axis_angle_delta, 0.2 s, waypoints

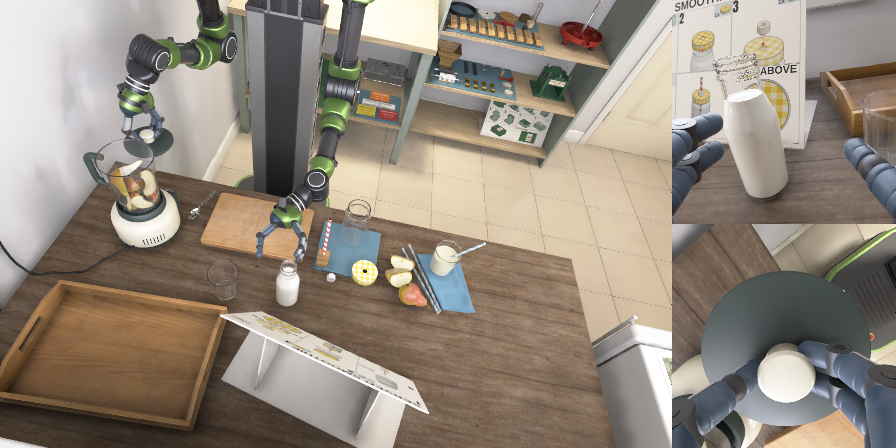R 366 -295 183, 0 0 -100, -86 50 0, 23, tips 0 -21 144, 12 18 146, -12 20 145. L 622 157 106, 99 6 -12, 3 -97 -23, 87, tips 0 53 145, 12 -52 146, -12 -52 147. Base. Camera 1220 289 1010, -63 0 -78, -15 98 12

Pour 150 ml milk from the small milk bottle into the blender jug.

right position: 0.0 0.0 0.0; gripper: 0.8; thumb: 0.0 3.2 -1.6; index: 0.0 -2.4 -1.0; middle: 0.0 -2.7 -1.2
left position: 0.1 2.4 -1.5; rotation: -0.77 0.36 0.52 15.3; gripper: 8.8; thumb: 0.0 0.0 0.0; index: 0.0 0.0 0.0; middle: 0.0 0.0 -0.1
base: 0.0 0.0 0.0
